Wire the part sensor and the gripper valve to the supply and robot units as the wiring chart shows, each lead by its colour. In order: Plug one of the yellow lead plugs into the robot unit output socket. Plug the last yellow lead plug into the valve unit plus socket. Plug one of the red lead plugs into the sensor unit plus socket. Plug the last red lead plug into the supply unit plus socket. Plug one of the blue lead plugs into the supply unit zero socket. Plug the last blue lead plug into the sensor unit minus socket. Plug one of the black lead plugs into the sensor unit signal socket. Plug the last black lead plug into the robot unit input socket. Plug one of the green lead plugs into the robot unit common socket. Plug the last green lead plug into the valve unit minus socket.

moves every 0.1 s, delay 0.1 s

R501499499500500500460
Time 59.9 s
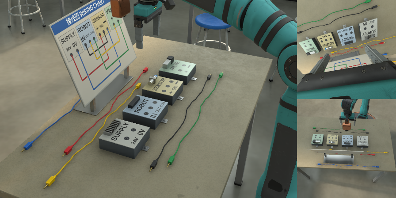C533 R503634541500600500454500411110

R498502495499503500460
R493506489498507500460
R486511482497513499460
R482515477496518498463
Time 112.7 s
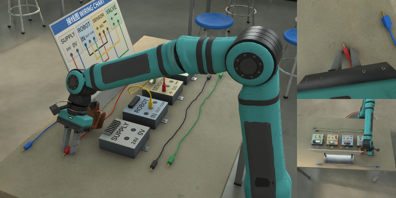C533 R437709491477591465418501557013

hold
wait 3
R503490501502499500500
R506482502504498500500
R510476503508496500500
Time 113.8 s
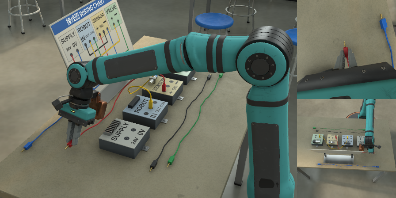C533 R442701493479595478413492549012

R521490500520489499500
R523490500520489499500
R525489499520490499500
R527488499520490500500
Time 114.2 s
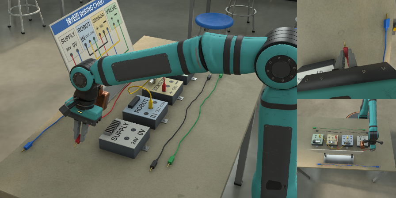C533 R449698493482598499407483533012

R528486498520489500500
R529486498520489500500
R529486498520489499500
R529486498521490499500
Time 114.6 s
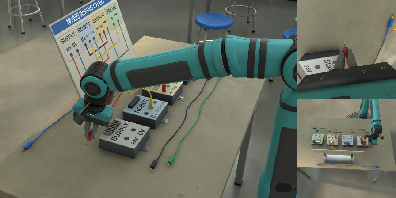C533 R459694493481596521404477516012

R529486498521490500500
R528486498520489500500
R528485498520489500500
R528485497520489499500
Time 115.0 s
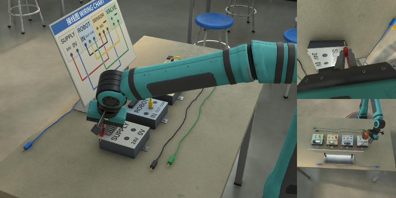C533 R469689492477588541403476497012

R528485497520490499500
R527485497520490500500
R525486498520489500500
R523487498520489500500
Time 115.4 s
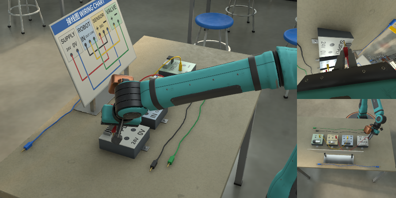C533 R477685491473578556404479482012

R521488498520489499500
R517489499520490499500
R514491500520490500500
R510495502519490500500
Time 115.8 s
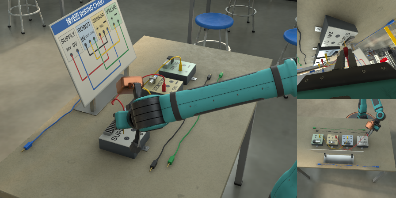C533 R484680490465563569407487465012

R507498504518490500500
R504502506516491500500
R501505506512493500500
R500505504507496500500
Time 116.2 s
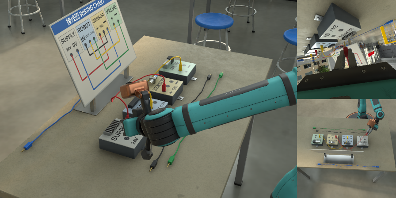C533 R487680492456547577412497452012

hold
hold
R501499500
hold
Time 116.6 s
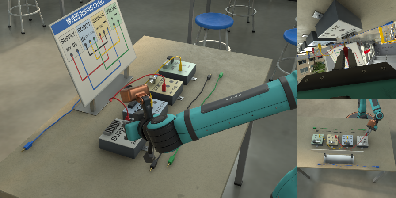C533 R486681493454542578414500449012

hold
hold
R499504502
R498510505
R497515506
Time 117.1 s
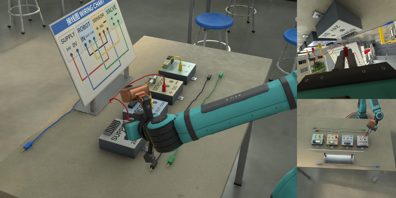C533 R486682493454542578414500449012

R498516506
R499514503
R500512501
R500509500
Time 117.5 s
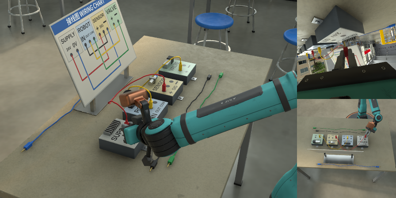C533 R485687495454542578414500449012

R501509500
R501508500
R501507500
R501505499
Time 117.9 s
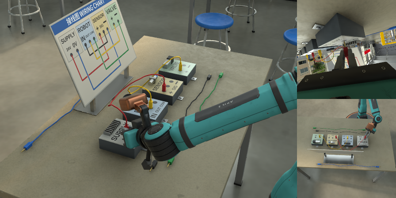C533 R485691495454542578414500449012

R501503500500500500500
hold
hold
hold
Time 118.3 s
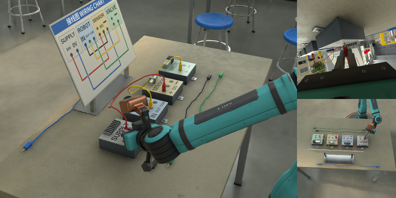C533 R485692495453541578414500449012

R501504500
R501509500
R501512500
R501511500
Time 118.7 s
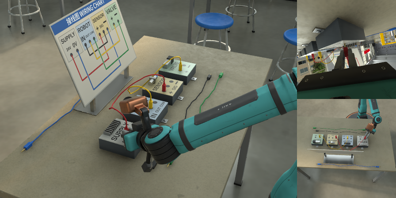C533 R485693495453541578414499449012

R501509500
R501507500
R501501500
R501499500
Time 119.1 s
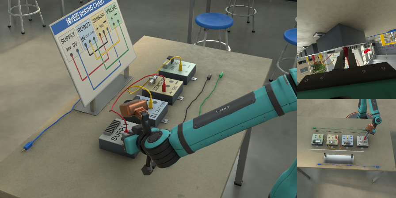C533 R485695495453541578414499449012

R501498500
hold
hold
R501498500501500500510
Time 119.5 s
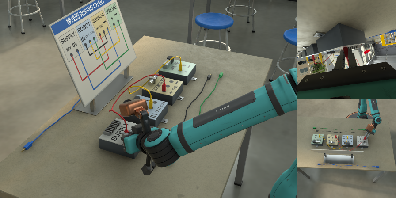C533 R485695495453542578414500449012

hold
hold
hold
R502498498
R505493492
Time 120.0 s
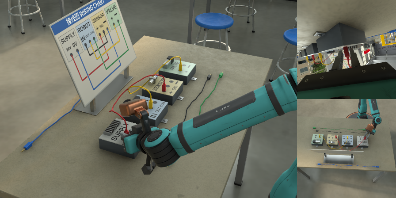C533 R485695496453541578414500449022

R508486485499500500500
R510477478495502500500
R509470474492504501500
R505465473487507501500
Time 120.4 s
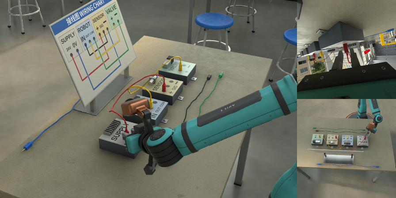C533 R487691491454542578414500449022

R500465474483509500503
R492465479480510500500
R484467484479511500500
R476468488479511501500
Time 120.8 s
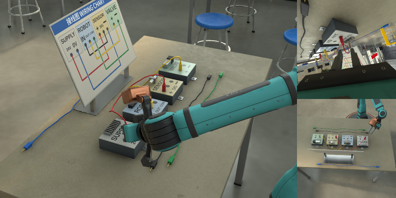C533 R487678482462558572409489460025

R470470491480511500500
R464473494480511501500
R460477497480511500500
R456483501480511501500
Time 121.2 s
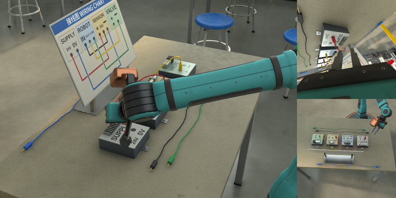C533 R478669479469573561405481475025

R452489505480511501500
R450495509480511501500
R448499511480511501500
R447500511480511501500
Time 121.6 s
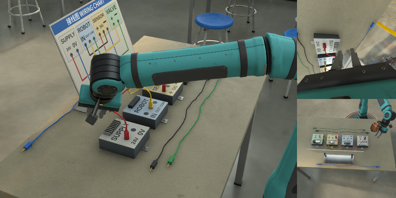C533 R459665481477587543403476496025

R448501511480511501500
R448502512480510501500
R448505514480510501500
R449510516480511501500
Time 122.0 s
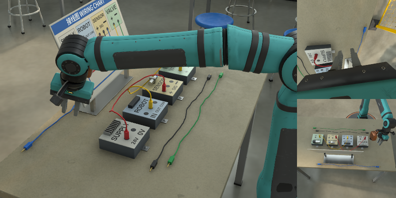C533 R442666484480595526404476512025

R450515518479511501500
R454520519479511501500
R458524520480511501500
R463528520480511501500
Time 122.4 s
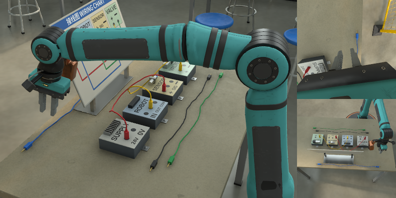C533 R422672491482598501407482533025

R468531519480511501500
R473534517480511501500
R478536513480510501500
R483536510482509501500
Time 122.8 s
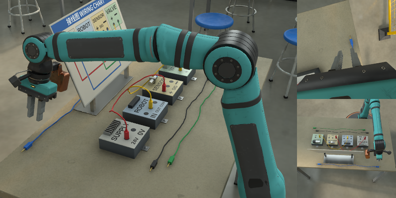C533 R412682497480596483412490547025

R487534509486508501500
R492530506491505501500
R497525504495503501500
R500516502
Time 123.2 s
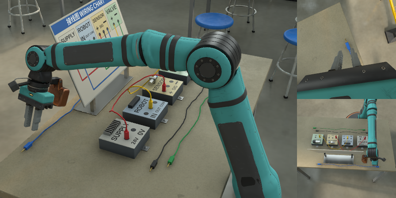C533 R406695501476591467417499556025

hold
hold
hold
R498505497
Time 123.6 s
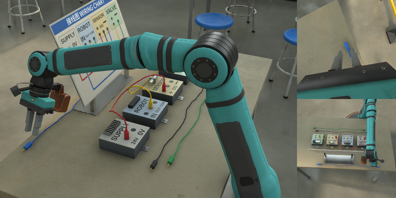C533 R406698501476591466418500557025

R496512494
R494519491500499499500
R494519491
R495517492
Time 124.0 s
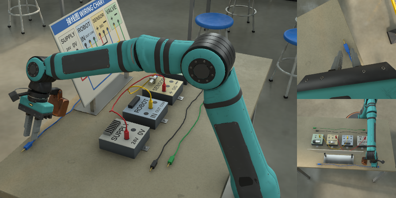C533 R404703499477591465417500556025

R496514494
R498511495
R499507497
R500503498
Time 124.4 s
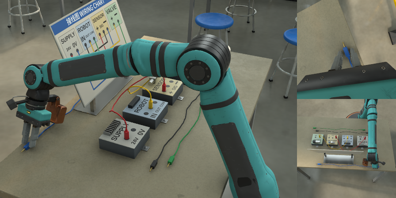C533 R403709497477591465417500556025

hold
hold
hold
R501499500500500500475
hold
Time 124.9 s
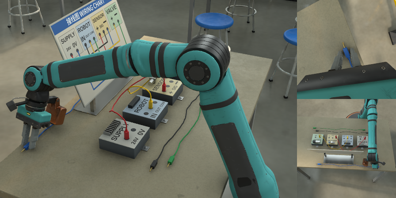C533 R403709497477591465417500556025

hold
hold
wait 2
R499491494
R497481488
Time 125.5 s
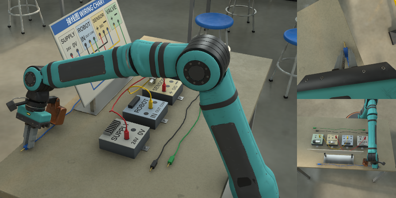C533 R403709496477591465417500556012

R496470479
R497463474500500501500
R498456468501499501500
R499450465502497502500
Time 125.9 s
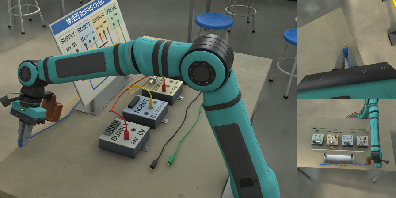C533 R401698488476591466417500556012

R500446462505494503500
R500445463507492504500
R501445463510490506500
R502444464511488507500
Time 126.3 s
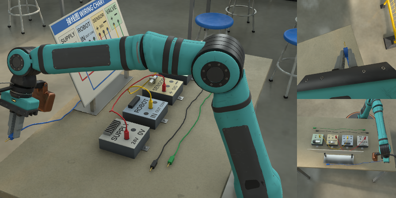C533 R401681477476592470414493550012

R504443465513487508500
R505442467513486508500
R506442468513486508500
R507441470513486508500
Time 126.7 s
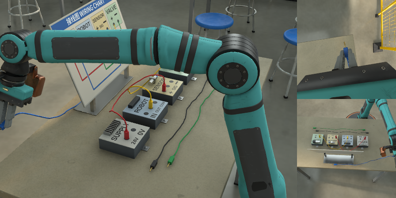C533 R402662464471594481408479533012

R508440472514486508500
R509439473514486508500
R511438475514486508500
R512438478513487508500
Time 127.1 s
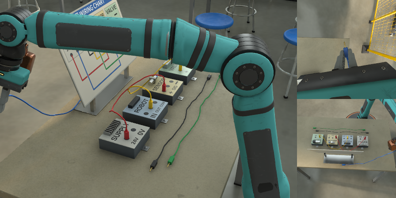C533 R404641454465593491407466512012

R515437481513487508500
R516437483513486508500
R519437485514486508500
R522436487514486508500
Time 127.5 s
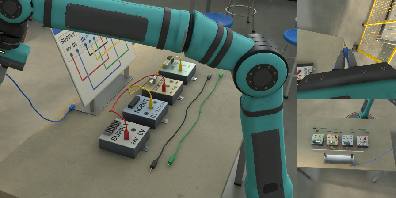C533 R409617447456590501411457487012

R527438491514486508500
R532441495514486507500
R541450502514486508500
R548462508513486508500
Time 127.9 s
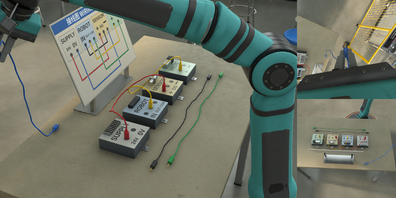C533 R418598444449585507418453468012

R554483516513486508500
R555503523514487508500
R552522527514487508500
R548531529514487508500
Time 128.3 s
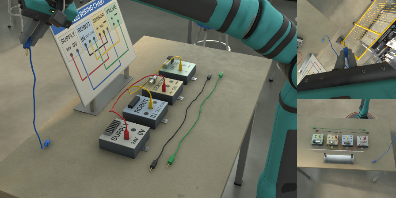C533 R438595451438577512431453444012

R545536531514486507500
R542538532514486507500
R540539533514486507500
R539540532514487508500
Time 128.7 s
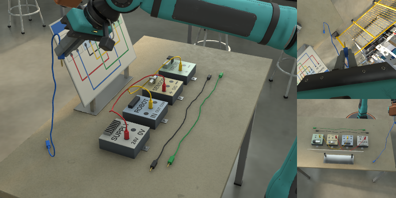C533 R451607460430570513445458428012

R539540533514487508500
R538540532514487507500
R536538532514487507500
R533537530513488507500
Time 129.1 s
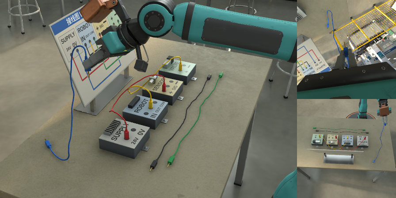C533 R465623473421560511464468412012

R531534529512489506500
R529532527511490506500
R527531525511490505500
R525530524511490505500
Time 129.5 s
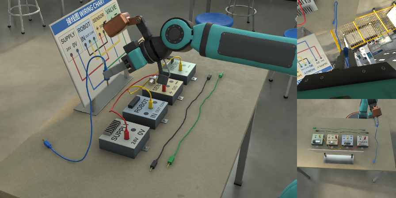C533 R474633482416553508477477406012

R524530523511490505500
R524531524510490505500
R526534525510490505500
R527538527510491505500
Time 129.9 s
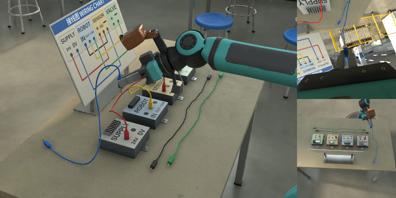C533 R483644490412547504490488401012

R527543529509492505500
R526547529507493504500
R522550527505495502500
R517550523
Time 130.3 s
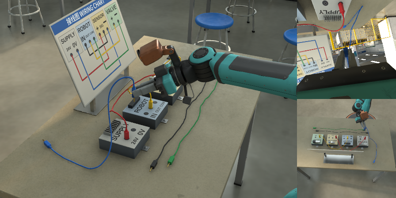C533 R492660500409541499500498400012

R509547517
R502542512
R495534506
R492526503
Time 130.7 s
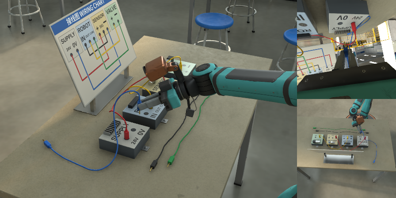C533 R495676506409541499501500400012

R494515500
R497506500
hold
hold
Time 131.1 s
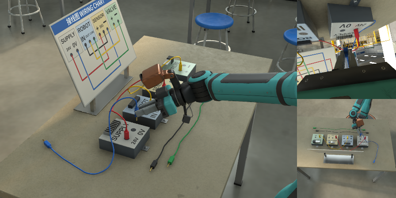C533 R493682507409541499501499400012

hold
R498504499
R495510499501500501500
R493515499
R494516499
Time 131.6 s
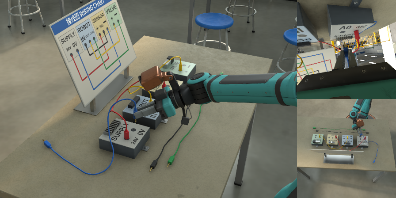C533 R491685506409541499501500400012

R496514500
R499511500
R500509500500499500500
R501508499
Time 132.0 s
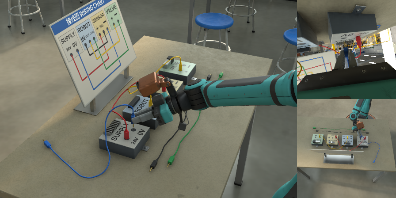C533 R490689507409541499501500400012

R501508499
R501507499
R501505500
R501502500
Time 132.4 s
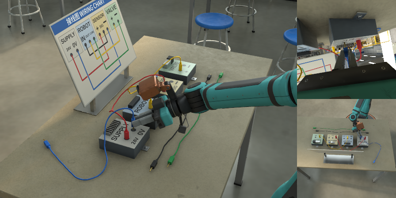C533 R490692506409541498502500400012

hold
hold
R501504500
R501508500
R501512500
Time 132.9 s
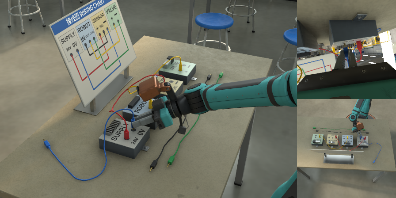C533 R490693506409540498502500400012

R501512500
R501509500
hold
R501501500
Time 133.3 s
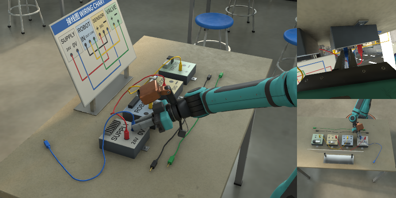C533 R490695506408540498502500400012

R501499500
R501498500
hold
hold
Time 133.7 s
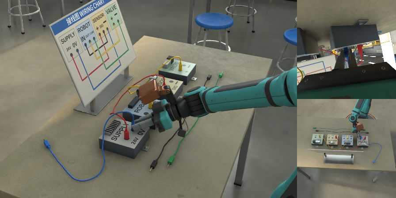C533 R490695506409541498502500400012

hold
hold
hold
R501498500501501500510
hold
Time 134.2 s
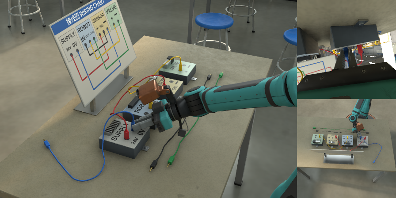C533 R490695506409541498502500400012

hold
R501499500500500500500
R502499499
R508493499
